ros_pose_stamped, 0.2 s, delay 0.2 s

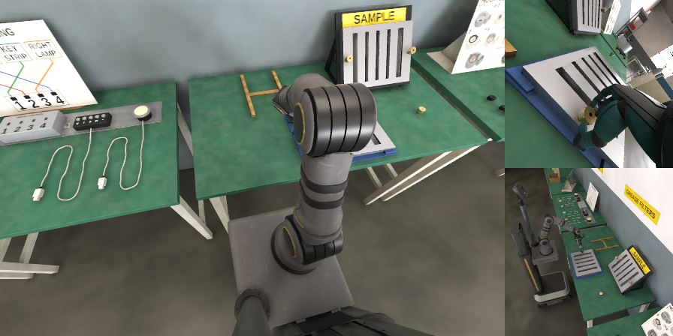R 428 -150 41, -1 0 -100, 4 -100 0, 21, tips 13 16 91, 14 63 91, 6 37 59. Base. Camera 5 144 602, 49 -11 -86, -22 -98 0
pose: {position: {x: 0.4281, y: -0.1497, z: 0.0407}, orientation: {x: -1.000, y: -0.020, z: 0.004, w: 0.002}}
gripper: {position: 0.0211}
thumb: {thumb_x: 0.0131, thumb_y: 0.0160, thumb_z: 0.0907}
index: {index_x: 0.0138, index_y: 0.0626, index_z: 0.0914}
middle: {middle_x: 0.0055, middle_y: 0.0368, middle_z: 0.0592}
base: {forward: 0.0000, left: 0.0000, turn_left: 0.000}

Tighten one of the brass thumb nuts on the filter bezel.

pose: {position: {x: 0.4278, y: -0.1493, z: 0.0410}, orientation: {x: -0.916, y: -0.400, z: 0.003, w: -0.001}}
gripper: {position: 0.0212}
thumb: {thumb_x: 0.0133, thumb_y: 0.0161, thumb_z: 0.0907}
index: {index_x: 0.0137, index_y: 0.0627, index_z: 0.0914}
middle: {middle_x: 0.0055, middle_y: 0.0366, middle_z: 0.0617}
base: {forward: 0.0000, left: 0.0001, turn_left: 0.000}
